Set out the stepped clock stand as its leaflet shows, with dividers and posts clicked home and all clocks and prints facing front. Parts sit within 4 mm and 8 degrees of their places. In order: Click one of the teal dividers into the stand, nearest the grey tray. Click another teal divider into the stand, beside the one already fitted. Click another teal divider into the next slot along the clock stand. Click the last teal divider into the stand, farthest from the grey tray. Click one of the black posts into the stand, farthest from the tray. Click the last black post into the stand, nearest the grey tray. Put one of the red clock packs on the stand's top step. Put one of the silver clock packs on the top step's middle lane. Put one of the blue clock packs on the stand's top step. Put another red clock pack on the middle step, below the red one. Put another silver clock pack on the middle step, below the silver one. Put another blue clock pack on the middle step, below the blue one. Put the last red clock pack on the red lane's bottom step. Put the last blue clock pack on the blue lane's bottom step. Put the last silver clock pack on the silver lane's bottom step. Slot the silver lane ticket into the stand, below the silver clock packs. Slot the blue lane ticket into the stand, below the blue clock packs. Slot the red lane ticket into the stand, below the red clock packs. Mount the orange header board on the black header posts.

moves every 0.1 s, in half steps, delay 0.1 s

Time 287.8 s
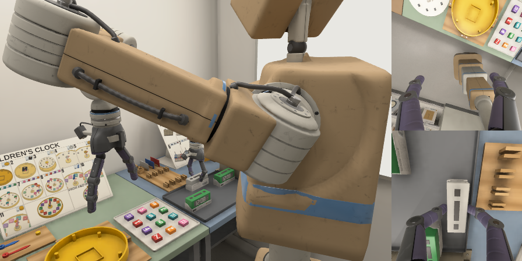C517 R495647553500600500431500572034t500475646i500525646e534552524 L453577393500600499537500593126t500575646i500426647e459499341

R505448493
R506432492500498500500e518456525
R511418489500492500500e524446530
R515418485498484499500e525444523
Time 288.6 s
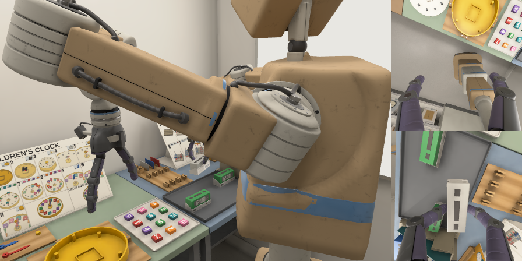C517 R500625549501600500408501540034t500475646i500525646e547534535 L453577393500600500537500593126t500575646i500426647e459499341

R528490475499436497500
R528488475499434497500
R526490474499434497500
R526490474499434497500
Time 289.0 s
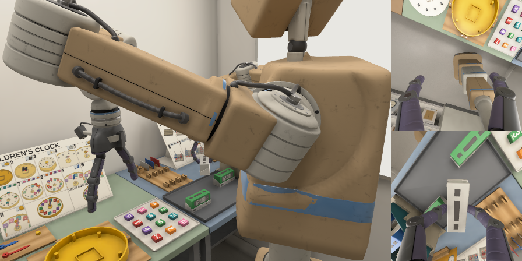C517 R505624544502600500400502498034t500475646i500525646e551532537 L453577393500600499537500593126t500575646i500426647e459499341

R527490477501436498500
R524490478501436498500
R524490478502434496500
R524490478502436496500e509486504
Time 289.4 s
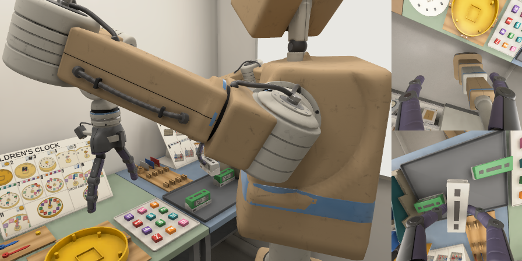C517 R511623539503600503416504445034t500475646i500525646e557530538 L453577393500600499537500593126t500575646i500426647e459499341

R524490478501434498500e512484503
R523490477501434498500
R520490478501434498500
R517490479501436498500
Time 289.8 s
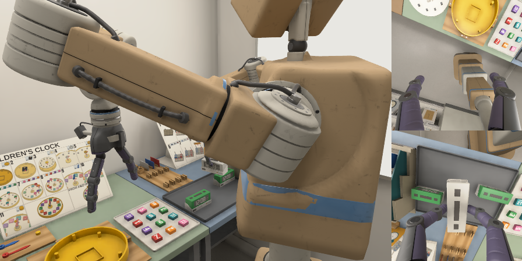C517 R516621535502600505453506412034t500475646i500525646e561528539 L453577393500600499537500593126t500575646i500426647e458499341

R518490477501436498500
R517490479501438498500
R515490480503442499500
R514492482502452501500
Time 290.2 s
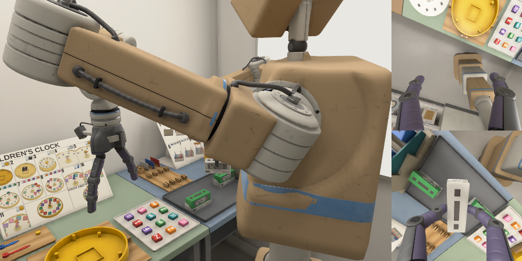C517 R518620532501600507493507400034t500475646i500525646e564527540 L453577393500600499537500593126t500575646i500426647e459499341

R511494485500462500500
R506494490500474500500
R505494493500486500500
hold
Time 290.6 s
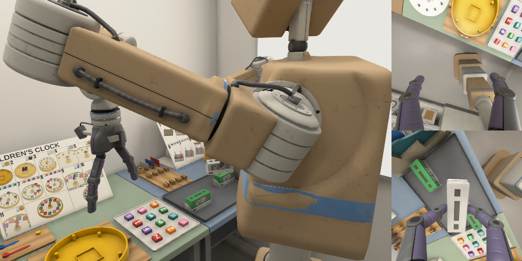C517 R520619530498600507519507402034t500475646i500525646e566527540 L453577393500600500537500593126t500575646i500426647e459499341

hold
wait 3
R498498499
hold
hold
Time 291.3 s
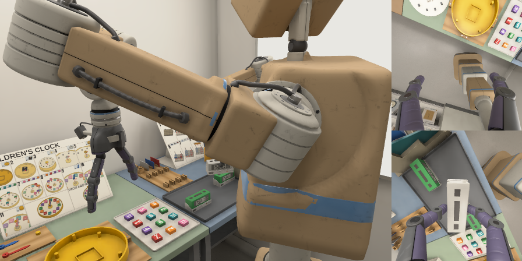C517 R520620530499600507519507402034t500475646i500525646e566527540 L453577393500600500537500593126t500575646i500426647e459499341

Rt500511497i500481494
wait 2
B498496497
B495489492
B492480487
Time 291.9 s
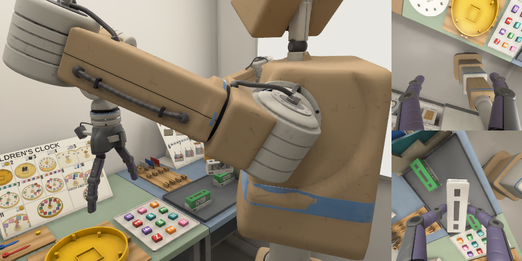C517 R521619530499600507518507402034t500475646i500525646e569527542 L453577394500600500537500593126t500575646i500426647e460499343

B488472481
B485465476
B482459471
B480455469
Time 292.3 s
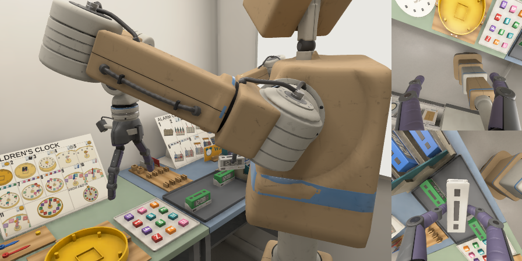C517 R540619543499600507512507401034t500475646i500525646e591527551 L464577411500600500543500590126t500575646i500426647e467499361

B478451466
B478451466
B478450465
B480453467
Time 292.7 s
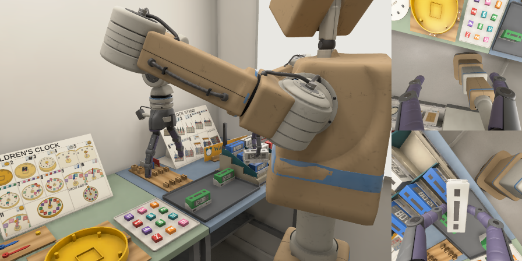C517 R571620559500600507502507400034t500475646i500525646e623527563 L482577436500600499552500586126t500575646i500426647e480499386

B481456470
B484463474
B486468478
B490476484
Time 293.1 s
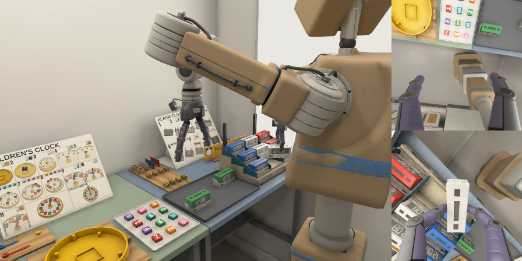C517 R596620570500600507494507400034t500475646i500525646e643527569 L498577454500600499558501581126t500575646i500426647e490499401

B493485490
B497494495
hold
hold
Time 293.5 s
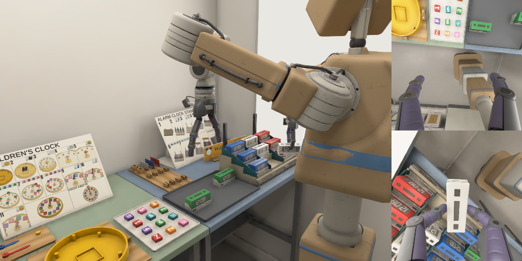C517 R607620574500600507491507401034t500475646i500525646e654527571 L505577461500600499561501579126t500575646i500426647e495499408

hold
hold
R497496508500488500500
R486494519502472500500 L500498496
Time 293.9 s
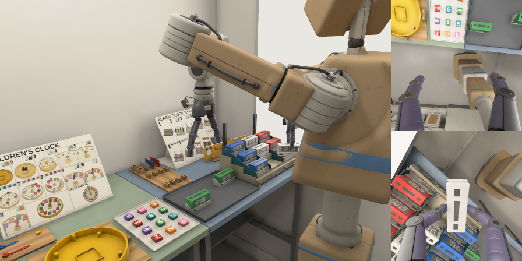C517 R607620574501600507491507401034t500475646i500525646e654527571 L505577461500600499561500579126t500575646i500426647e495499409

R475492527502460500500
R468490535502450500500
R466490536502444500500
R467492539502442502500
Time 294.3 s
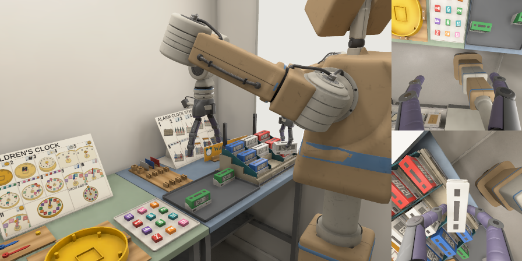C517 R602619580499600507519507402034t500475646i500525646e651527571 L504577461500600500561500579126t500575646i500426647e495499409

R470492535502444502500
R470492533504446502500
R475502525504458502500
R482514516502468500500
